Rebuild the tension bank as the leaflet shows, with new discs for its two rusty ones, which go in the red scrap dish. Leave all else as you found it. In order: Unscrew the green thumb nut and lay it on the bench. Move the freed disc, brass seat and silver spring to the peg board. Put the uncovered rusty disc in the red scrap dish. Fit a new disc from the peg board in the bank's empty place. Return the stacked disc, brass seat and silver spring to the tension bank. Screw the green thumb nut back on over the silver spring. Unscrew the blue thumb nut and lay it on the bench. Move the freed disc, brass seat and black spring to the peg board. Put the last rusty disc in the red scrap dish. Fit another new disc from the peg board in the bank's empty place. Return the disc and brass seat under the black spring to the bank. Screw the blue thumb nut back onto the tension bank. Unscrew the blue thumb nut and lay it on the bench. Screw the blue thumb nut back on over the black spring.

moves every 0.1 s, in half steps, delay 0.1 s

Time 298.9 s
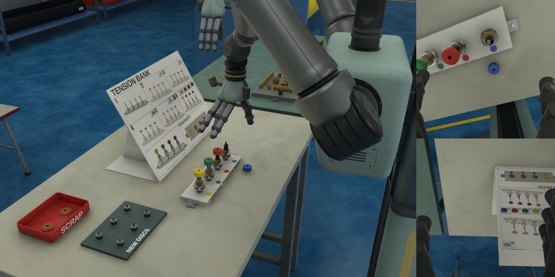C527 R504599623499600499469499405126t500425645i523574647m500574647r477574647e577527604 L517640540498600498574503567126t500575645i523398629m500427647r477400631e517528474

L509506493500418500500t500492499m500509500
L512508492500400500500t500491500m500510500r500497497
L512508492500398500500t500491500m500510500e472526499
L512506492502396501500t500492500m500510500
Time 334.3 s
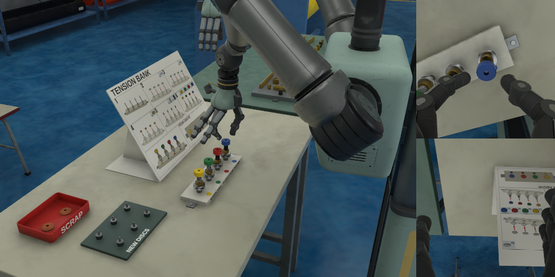C527 R504599623500600499469499405126t500425645i523574647m500574647r477574647e577527604 L512647546497600498578503562035t500527645i523398630m500474647r477399630e513535481

L486468492500424500500t500511500m500489500
L487480490500406500500t500512500m500488500
L485480489500400500500t500512500m500488500e479514489
L483478489500400500500t500512500m500488500
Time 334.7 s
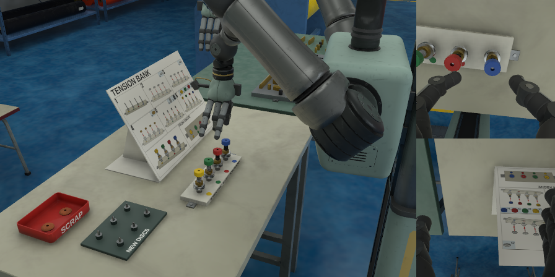C527 R504599623500600499469499405126t500425645i523574647m500574647r477574647e577527604 L508640544500600497520503598062t500540645i523398629m500460647r477398629e508536476

L483476489500398500500t500513500m500489500
L483476489500398500500t500513500m500489500
L481476488499398502500t500513500m500489500
L481478488499398502500t500512500m500488500
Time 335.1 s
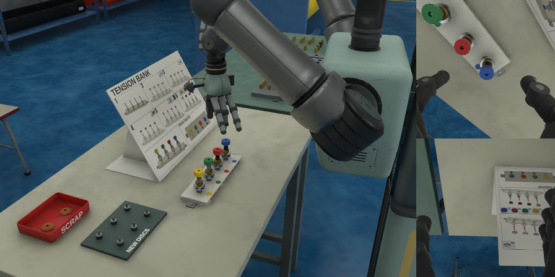C527 R504598623499600499469499405126t500425645i523574647m500574647r477574647e577527604 L504634542502600497445504583091t500555645i523398629m500446647r477398629e503540471

L483476489500398500500t500512500m500488500e481512483
L484476487500398500500t500511500m500489500e494496482
L484476487500400500500t500512500m500489500e496494483
L486480488500418500500t500511500m500491500e498496488
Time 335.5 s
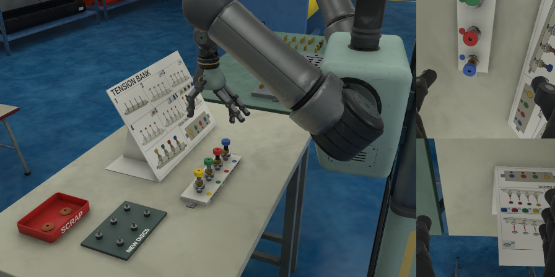C527 R504599623500600499469499405126t500425645i523574647m500574647r477574647e578527604 L500630540503600499402504522120t500569645i523398629m500431647r477398629e500540467

L492490492500456500500e502496496
Le501500503
hold
hold
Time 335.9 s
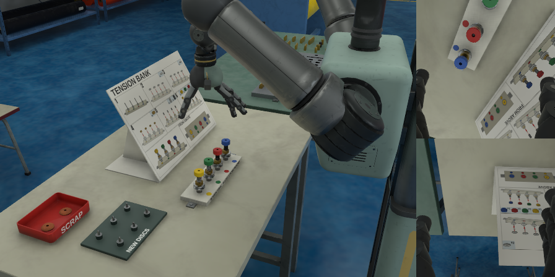C527 R504599623499600499469499405126t500425645i523574647m500574647r477574647e577527604 L499629539504600500400504502126t500576645i523398629m500426647r477398629e500540466

hold
L502498496
hold
hold
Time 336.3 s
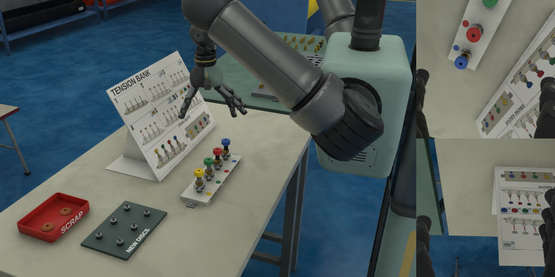C527 R504599623500600499469499405126t500425645i523574647m500574647r477574647e577527604 L499628539504600500400504503126t500576645i523398629m500426647r477398629e500540466

hold
hold
hold
hold
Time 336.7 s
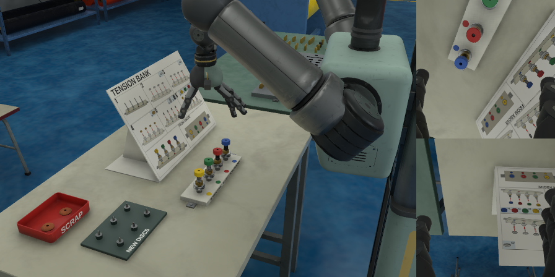C527 R504599623500600499469499405126t500425645i523574647m500574647r477574647e577527604 L499628539504600500400504503126t500576645i523398629m500426647r477398629e500540466

done
